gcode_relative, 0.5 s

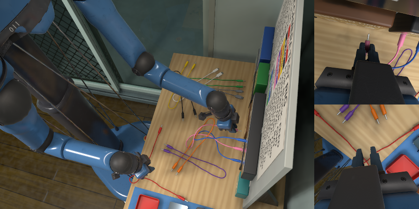R 321 -167 96, 18 23 -95, 78 -63 0, 20. L 619 75 101, 34 0 -94, 0 -100 0, 11. Base. Camera 599 -380 1156, -27 41 -87, 95 28 -16

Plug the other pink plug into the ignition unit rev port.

T2 G91 G1 X9.5 Y-0.3 Z0.1 A0.0 B0.0 C0.0 S0.4
